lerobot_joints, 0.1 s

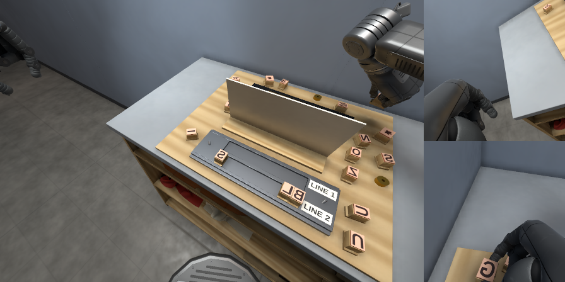R joints 113 38 -103 72 63 -115 161, 603 -416 965, 38 -30 -87, -62 -79 0, 13, tips 15 27 124, 15 67 125, 7 43 64, -10 41 57, -22 41 52. L joints 149 84 -96 110 99 -94 19, 391 398 1106, 0 0 -100, -98 17 0, 25, tips 15 -19 124, 15 -75 125, 6 -43 74, -10 -40 66, -21 -39 59. Torso joints 193. Base. Head 7 42. Camera 148 11 1271, 63 9 -77, 12 -99 -2
{"right_j1.pos": 112.7, "right_j2.pos": 38.3, "right_j3.pos": -103.3, "right_j4.pos": 71.6, "right_j5.pos": 62.7, "right_j6.pos": -115.3, "right_j7.pos": 161.0, "right_grip.pos": 14, "right_thumb_x.pos": 15.2, "right_thumb_y.pos": 27.1, "right_thumb_z.pos": 124.2, "right_index_x.pos": 15.4, "right_index_y.pos": 67.4, "right_index_z.pos": 125.2, "right_middle_x.pos": 6.7, "right_middle_y.pos": 43.4, "right_middle_z.pos": 63.8, "right_ring_x.pos": -9.7, "right_ring_y.pos": 41.1, "right_ring_z.pos": 57.0, "right_little_x.pos": -21.6, "right_little_y.pos": 40.6, "right_little_z.pos": 51.6, "left_j1.pos": 149.1, "left_j2.pos": 83.7, "left_j3.pos": -96.3, "left_j4.pos": 110.2, "left_j5.pos": 99.5, "left_j6.pos": -94.2, "left_j7.pos": 19.1, "left_grip.pos": 26, "left_thumb_x.pos": 15.4, "left_thumb_y.pos": -19.3, "left_thumb_z.pos": 124.3, "left_index_x.pos": 15.3, "left_index_y.pos": -75.2, "left_index_z.pos": 124.9, "left_middle_x.pos": 6.1, "left_middle_y.pos": -43.2, "left_middle_z.pos": 74.1, "left_ring_x.pos": -9.8, "left_ring_y.pos": -40.3, "left_ring_z.pos": 66.1, "left_little_x.pos": -21.1, "left_little_y.pos": -39.3, "left_little_z.pos": 59.4, "t1.pos": 193.4, "forward.pos": 0.0, "left.pos": 0.0, "turn_left.pos": 0.0, "pan.pos": 6.9, "tilt.pos": 42.3}

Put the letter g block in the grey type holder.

{"right_j1.pos": 119.4, "right_j2.pos": 40.5, "right_j3.pos": -105.9, "right_j4.pos": 85.8, "right_j5.pos": 67.9, "right_j6.pos": -115.5, "right_j7.pos": 160.8, "right_grip.pos": 0, "right_thumb_x.pos": 15.3, "right_thumb_y.pos": 37.1, "right_thumb_z.pos": 121.2, "right_index_x.pos": 16.6, "right_index_y.pos": 57.5, "right_index_z.pos": 122.9, "right_middle_x.pos": 6.7, "right_middle_y.pos": 44.4, "right_middle_z.pos": 63.1, "right_ring_x.pos": -10.6, "right_ring_y.pos": 42.0, "right_ring_z.pos": 56.2, "right_little_x.pos": -21.5, "right_little_y.pos": 41.4, "right_little_z.pos": 50.8, "left_j1.pos": 149.2, "left_j2.pos": 83.6, "left_j3.pos": -96.2, "left_j4.pos": 110.0, "left_j5.pos": 99.5, "left_j6.pos": -94.3, "left_j7.pos": 19.1, "left_grip.pos": 26, "left_thumb_x.pos": 15.7, "left_thumb_y.pos": -19.5, "left_thumb_z.pos": 124.3, "left_index_x.pos": 15.3, "left_index_y.pos": -75.1, "left_index_z.pos": 124.9, "left_middle_x.pos": 6.1, "left_middle_y.pos": -43.0, "left_middle_z.pos": 74.3, "left_ring_x.pos": -9.9, "left_ring_y.pos": -40.5, "left_ring_z.pos": 66.1, "left_little_x.pos": -20.9, "left_little_y.pos": -39.5, "left_little_z.pos": 59.1, "t1.pos": 192.6, "forward.pos": 0.1, "left.pos": 0.2, "turn_left.pos": 0.0, "pan.pos": 6.9, "tilt.pos": 42.3}
